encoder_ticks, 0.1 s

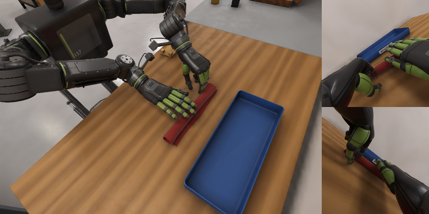R joints 111 18 -119 105 -147 70 -70, 588 -27 873, 48 1 -88, 88 0 48, 29, tips 54 104 74, 27 143 97, 5 153 102, -18 145 97, -40 123 85. L joints 87 34 -77 96 51 -65 60, 613 77 904, 23 -18 -96, -96 14 -25, 15, tips 15 -26 124, 15 -69 126, 6 -43 74, -10 -40 66, -22 -40 59. Torso joints 255. Base. Camera 802 -306 1376, -41 42 -81, 79 61 -8
3313,2257,699,3248,378,2844,1250,29,54,104,74,27,143,97,5,153,102,-18,145,97,-40,123,85,3041,2437,1172,3136,2628,1313,2727,15,15,-26,124,15,-69,126,6,-43,74,-10,-40,66,-22,-40,59,255,0,0,2048

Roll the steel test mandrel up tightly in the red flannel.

3291,2252,689,3251,355,2853,1268,29,56,104,75,28,143,97,5,153,102,-17,145,97,-40,123,85,3041,2436,1172,3134,2630,1313,2725,16,15,-25,124,14,-71,127,6,-43,74,-10,-40,65,-22,-40,59,255,0,0,2048
